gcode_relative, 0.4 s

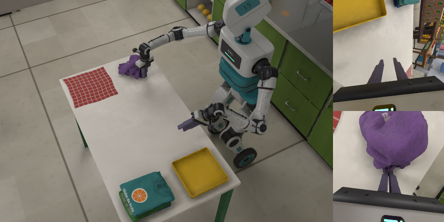R 557 -388 815, 3 -8 -100, -95 -30 0, 6. L 592 211 922, 64 -37 -67, 69 -11 72, 36. Base. Camera 1237 1257 2557, -29 -57 -77, -88 47 -1

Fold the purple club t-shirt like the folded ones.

T1 G91 G1 X-0.1 Y5.0 Z5.5 A0.5 B-0.7 C0.0 S1.9
T2 G91 G1 X-0.1 Y0.1 Z0.5 A-0.1 B-0.2 C-0.3 S35.7
